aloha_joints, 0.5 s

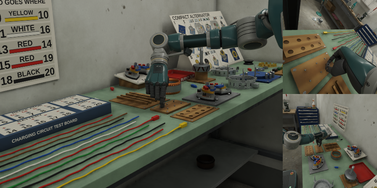R joints 58 26 -65 61 97 -87 -94, 550 -74 16, 0 0 -100, -53 85 0, 2, tips 15 34 124, 16 58 125, 7 44 70, -10 40 62, -21 40 56. Torso joints 764. Base. Camera -178 815 368, 66 -71 -27, -74 -67 -4
[1.021, 0.452, -1.128, 1.072, 1.700, -1.520, -1.642, 0.02, 0.015, 0.034, 0.124, 0.016, 0.058, 0.125, 0.007, 0.044, 0.070, -0.010, 0.040, 0.062, -0.021, 0.040, 0.056, 0.764, 0.000, 0.000, 0.000]

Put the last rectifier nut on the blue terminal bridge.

[1.060, 0.499, -1.124, 1.151, 1.735, -1.554, -1.584, 0.00, 0.016, 0.044, 0.121, 0.018, 0.047, 0.122, 0.007, 0.044, 0.064, -0.010, 0.041, 0.058, -0.021, 0.041, 0.052, 0.764, 0.000, 0.000, 0.000]
